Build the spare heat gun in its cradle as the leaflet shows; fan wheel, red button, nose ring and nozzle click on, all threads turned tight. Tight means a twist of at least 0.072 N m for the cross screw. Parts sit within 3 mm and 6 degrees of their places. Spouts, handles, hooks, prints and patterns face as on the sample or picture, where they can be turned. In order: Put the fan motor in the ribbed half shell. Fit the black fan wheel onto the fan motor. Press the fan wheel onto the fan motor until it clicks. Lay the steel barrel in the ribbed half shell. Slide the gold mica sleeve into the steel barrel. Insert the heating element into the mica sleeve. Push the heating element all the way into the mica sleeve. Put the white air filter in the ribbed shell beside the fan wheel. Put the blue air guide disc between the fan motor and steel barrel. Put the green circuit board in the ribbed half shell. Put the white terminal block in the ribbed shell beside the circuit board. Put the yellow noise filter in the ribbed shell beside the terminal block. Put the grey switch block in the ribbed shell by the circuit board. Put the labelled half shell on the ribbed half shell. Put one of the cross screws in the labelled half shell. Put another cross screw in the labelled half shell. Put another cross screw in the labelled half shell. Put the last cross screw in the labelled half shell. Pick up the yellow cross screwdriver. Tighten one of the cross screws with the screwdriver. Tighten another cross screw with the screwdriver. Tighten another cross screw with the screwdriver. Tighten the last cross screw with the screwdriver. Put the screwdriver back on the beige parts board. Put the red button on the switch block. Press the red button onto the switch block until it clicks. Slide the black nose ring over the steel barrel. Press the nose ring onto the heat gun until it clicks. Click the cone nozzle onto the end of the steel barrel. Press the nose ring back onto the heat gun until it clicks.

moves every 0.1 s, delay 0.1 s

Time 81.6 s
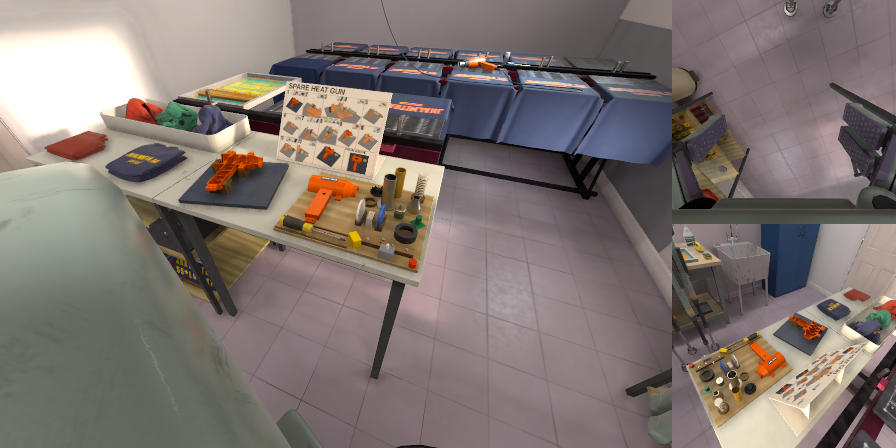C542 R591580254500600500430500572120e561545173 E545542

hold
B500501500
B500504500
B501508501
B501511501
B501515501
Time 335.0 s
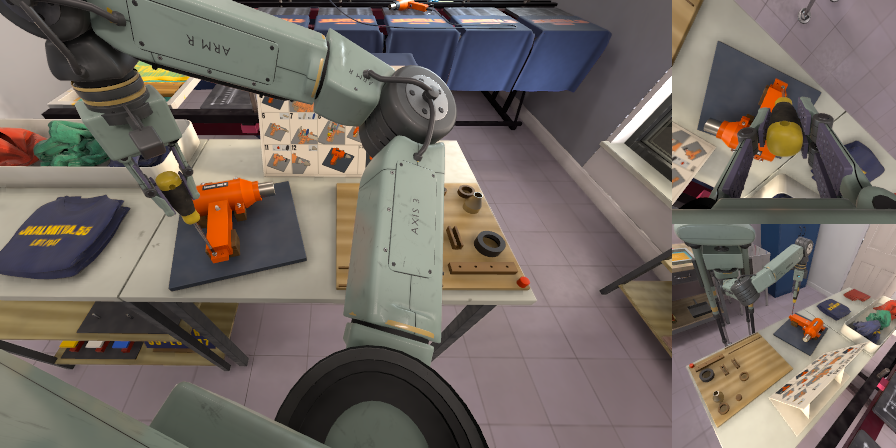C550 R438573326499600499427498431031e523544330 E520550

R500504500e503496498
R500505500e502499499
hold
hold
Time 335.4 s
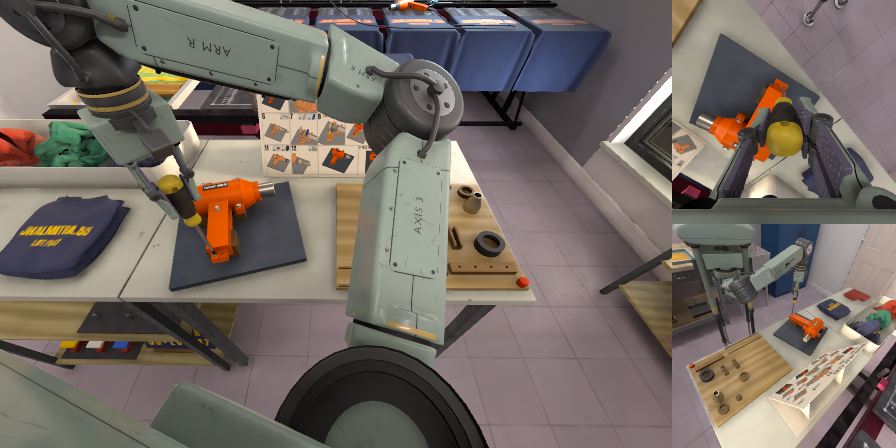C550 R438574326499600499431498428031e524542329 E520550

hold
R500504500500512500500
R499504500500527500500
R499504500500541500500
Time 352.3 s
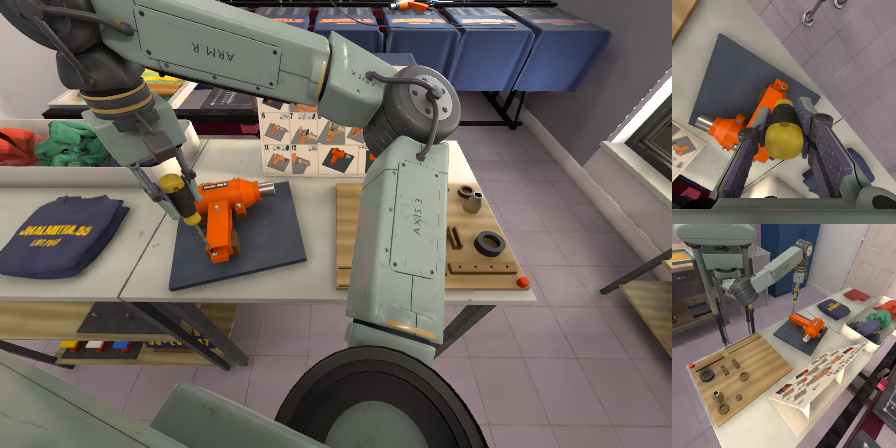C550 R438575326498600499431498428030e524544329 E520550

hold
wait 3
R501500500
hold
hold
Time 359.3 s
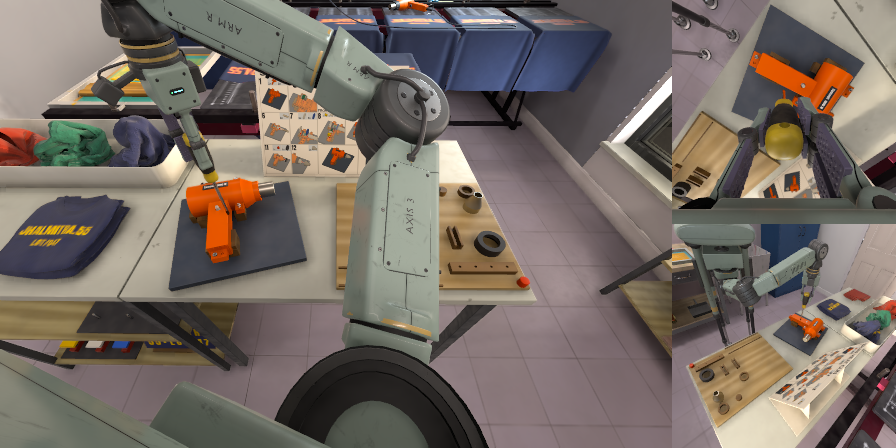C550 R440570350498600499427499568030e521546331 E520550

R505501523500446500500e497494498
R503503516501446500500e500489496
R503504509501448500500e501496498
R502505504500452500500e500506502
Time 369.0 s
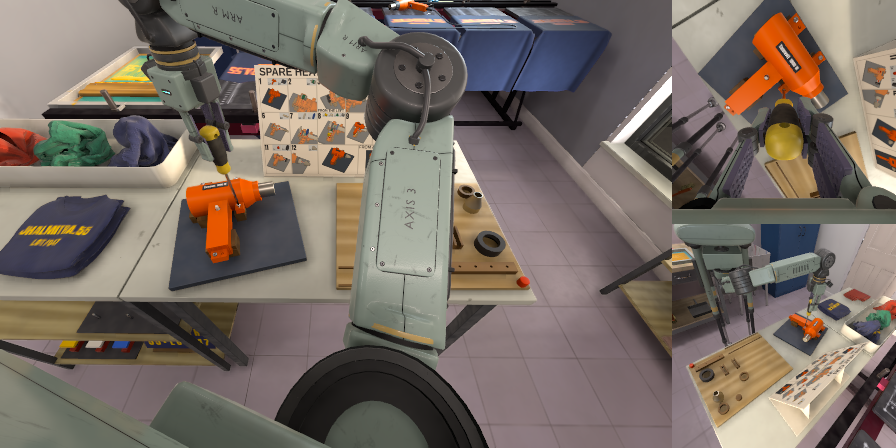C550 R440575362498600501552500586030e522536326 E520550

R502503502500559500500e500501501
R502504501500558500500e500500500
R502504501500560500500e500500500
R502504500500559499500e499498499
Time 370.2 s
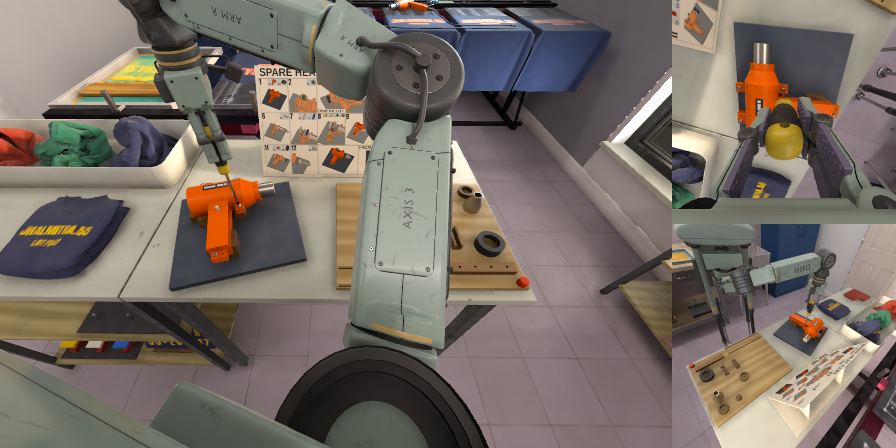C550 R442575362502600500533499406030e521535326 E520550

R500496501501474500500
R499498501500460500500
R498499501500448500500
R498500501500443500500
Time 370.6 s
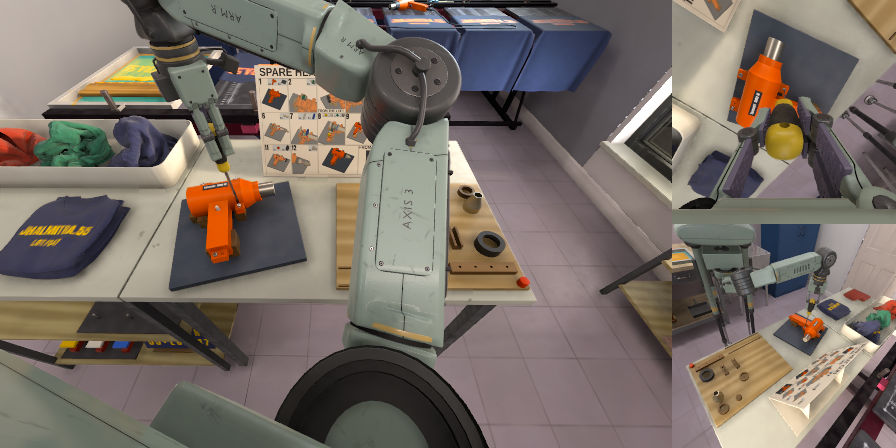C550 R442574363502600501566500425030e521537327 E520550

R499500500500444500500
R499499500500442500500
R498500500500442500500
R498500499500442500500
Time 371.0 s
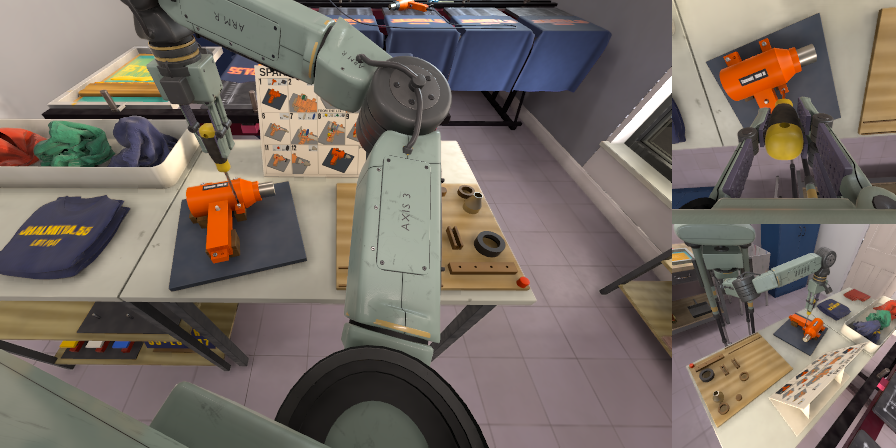C550 R441574363500600502600500501030e520542329 E520550

R498500499500443500500
R498500499500443500500e499499500
R499500498500443500500
R500499498500442500500e501503501
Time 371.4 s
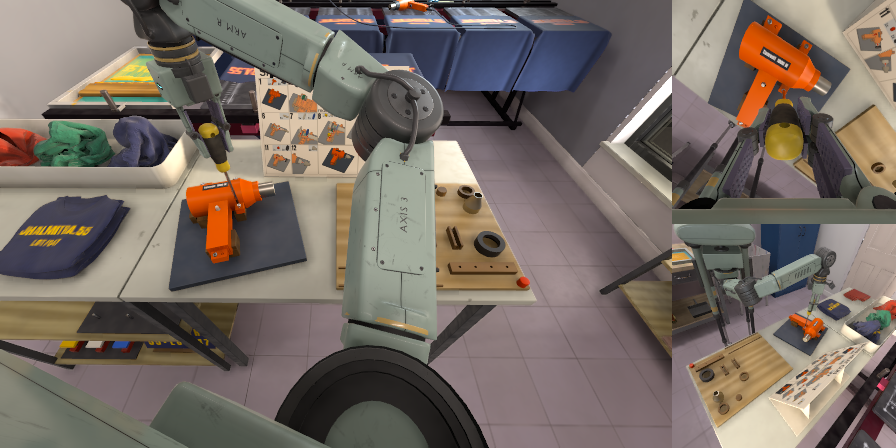C550 R440574363499600501564500577030e520545330 E520550

R500500498500443500500e501498499
R500500498500443500500
R500500498500443500500e499499500
R500500499500442500500e500497499
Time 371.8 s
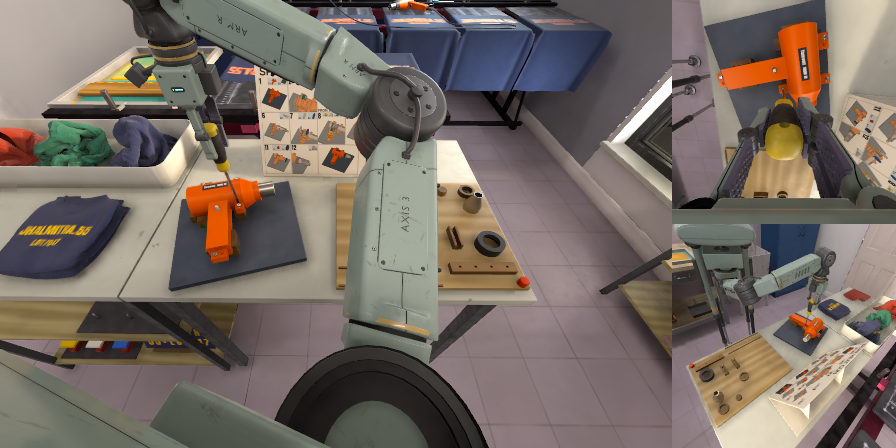C550 R440574362498600501493499600030e520545330 E520550

R501499499500443500500
R502500499500442500500e500498499
R502501499500442500500
R502499499500443500500e499498500
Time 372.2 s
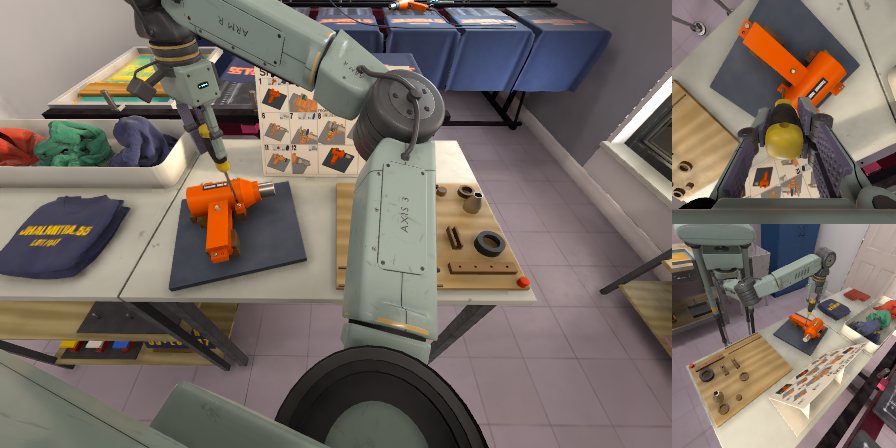C550 R441574361498600498413499550030e520545330 E520550

R502500500500444500500e500496499
R502500501500454500500
R501501500500467500500
R500503500500482500500
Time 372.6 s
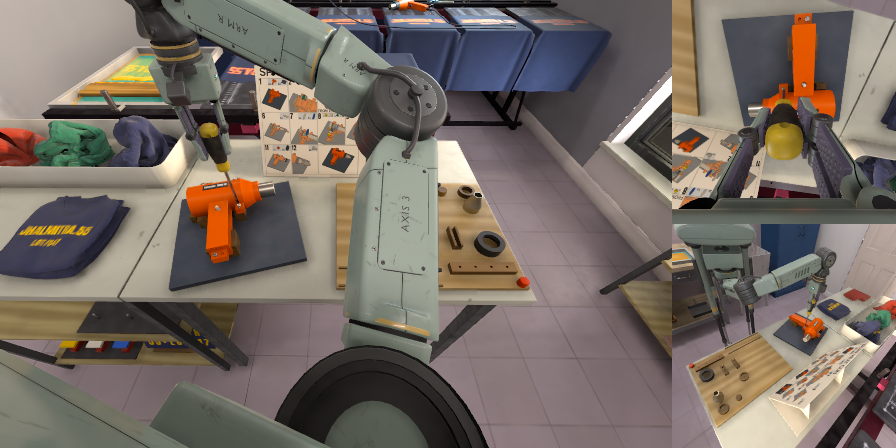C550 R442574361499600498403499474030e520545330 E520550

R500504500
R500504500
R500504500
hold
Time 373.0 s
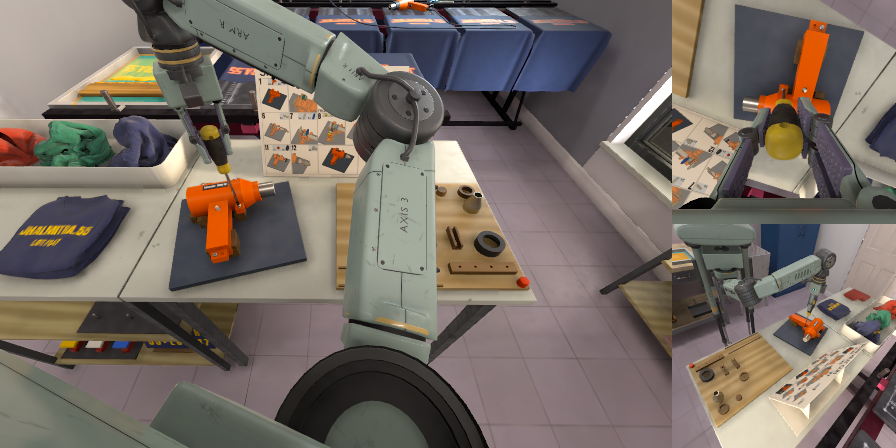C550 R442575361500600498409499459030e520546331 E520550

R500504501500500500500
hold
hold
R499504500500512500500
R499504500500527500500
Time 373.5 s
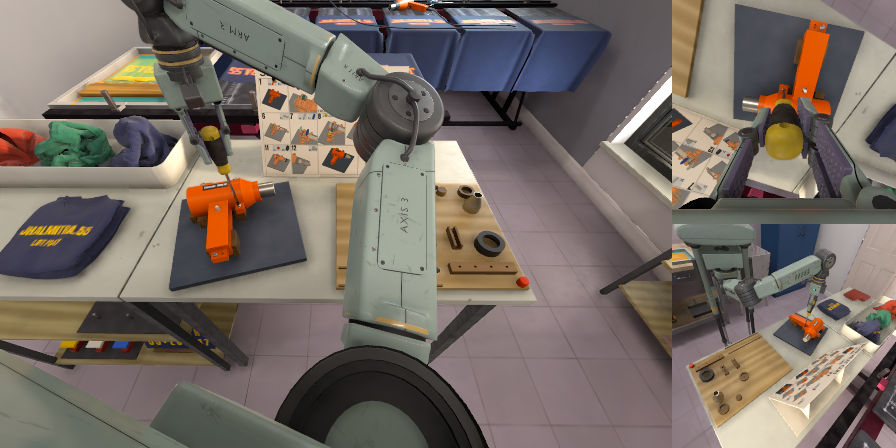C550 R442575361500600498409499459030e520547331 E520550

R499504500500542500500
R498504501500553500500
R498504501500558500500
R498504501500559500500
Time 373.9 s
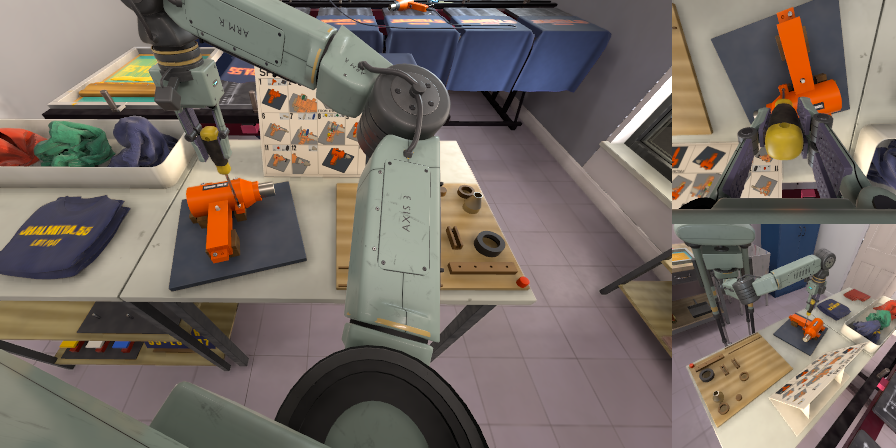C550 R441575361499600498400499504030e521543330 E520550

R498504502500560500500
R499504502500559500500
R499504502500559500500e502494497
R499504502500560500500e501495497
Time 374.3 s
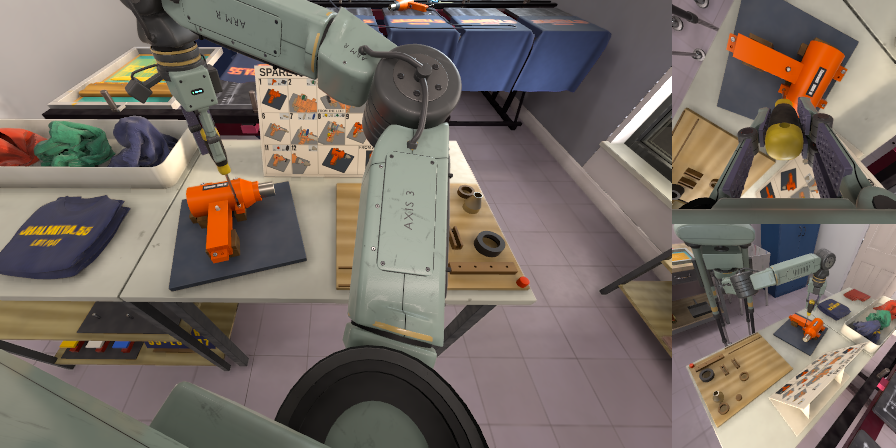C550 R440575362498600499439500579030e522538327 E520550

R500504503500560500500e500500500
R500504503500559500500e501500500
R501504502500560500500e500503502
R501504502501559499500e500501500
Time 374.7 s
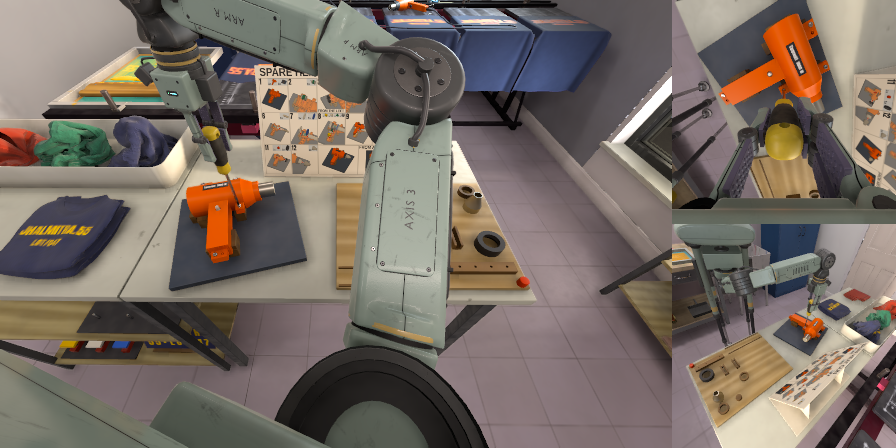C550 R440575362498600500522500598030e522536326 E520550

R501504502500559499500e500499499
R502504502500559500500e500500500
R502504501500560500500e501498499
R502504501500560499500e500502501
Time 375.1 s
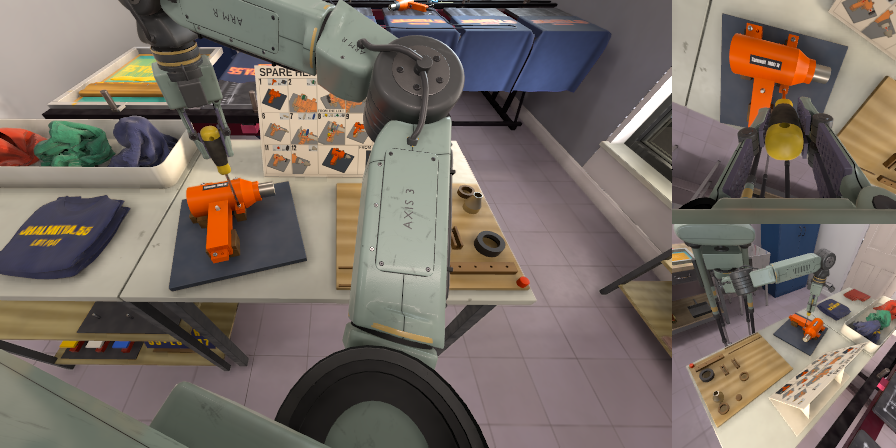C550 R441575363499600501593500536030e521536326 E520550

R502504500500560499500e500499499
R502504500500558499500e501501500
R502504500500558500500e501500500
R501504499500557500500e500501501
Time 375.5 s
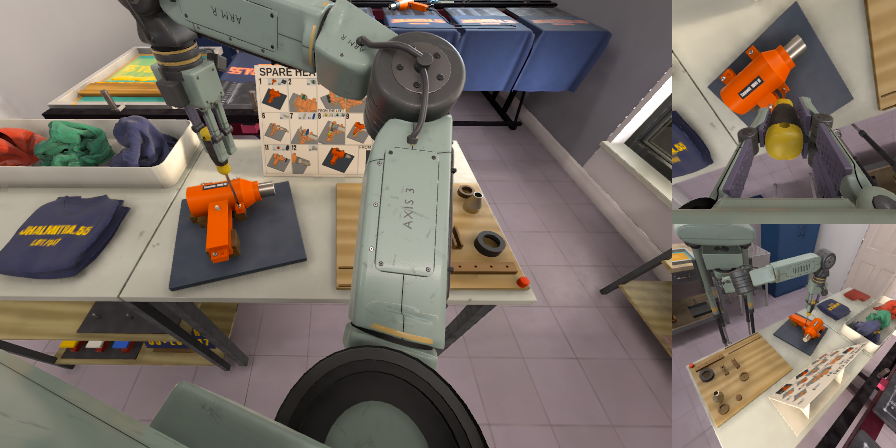C550 R442575363501600501587500450030e521536326 E520550

R501504499500547499500e500504502
R501504500500533499500e500502501
R501501500500515500500
R501498501500498500500
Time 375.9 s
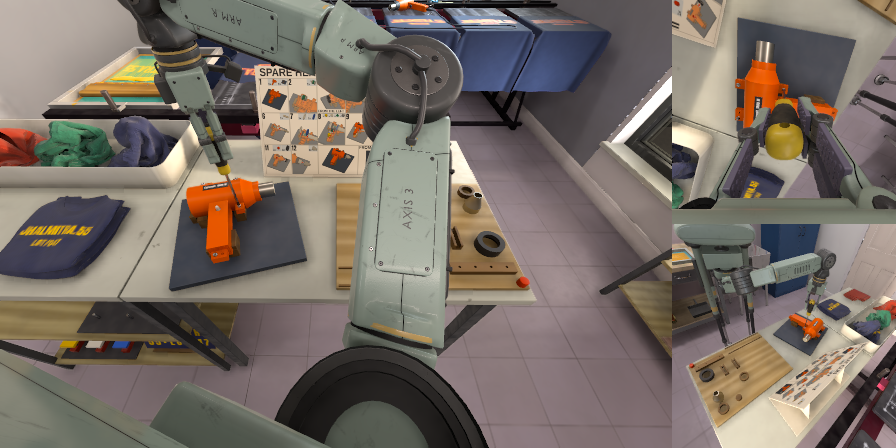C550 R442575362502600500536499407030e521536326 E520550

R500496501500485500500
R499496501501474500500
R498498501501460500500
R499499501500449500500
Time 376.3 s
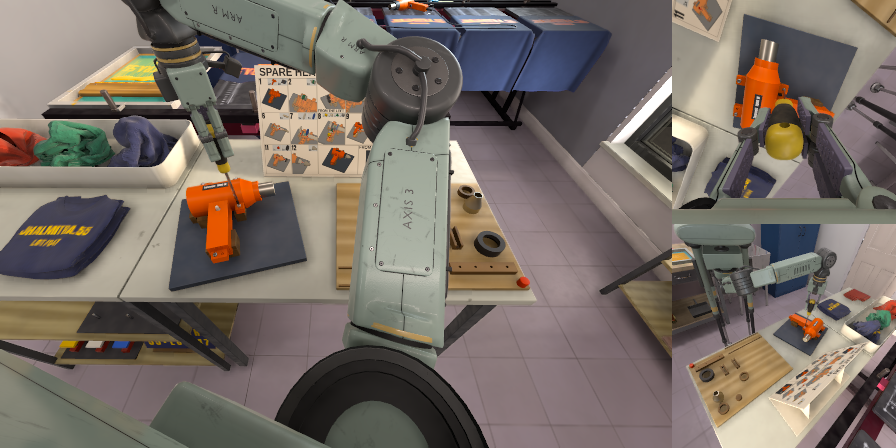C550 R442574363501600500553500415030e521537327 E520550

R499500501500444500500
R499500501500443500500
R498500500500442500500
R498500500500443500500
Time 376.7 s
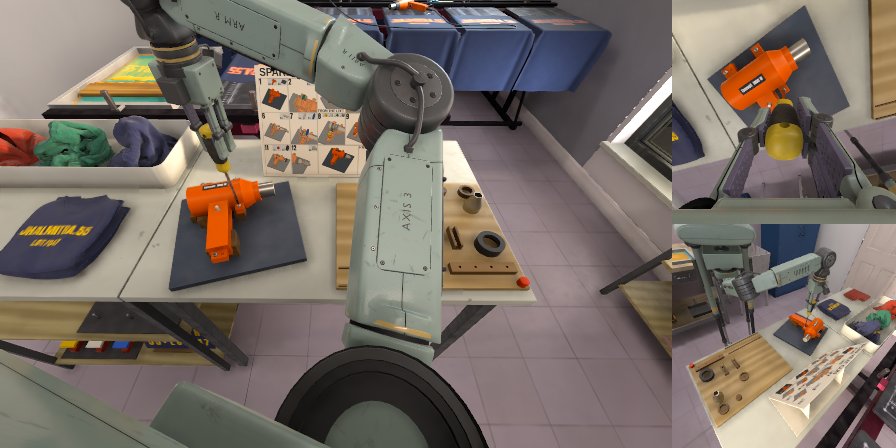C550 R442574363500600502598500481030e521541329 E520550

R498500499500442500500
R498500498500443500500e500506502
R498500498500442500500e501498499
R499499499500442500500
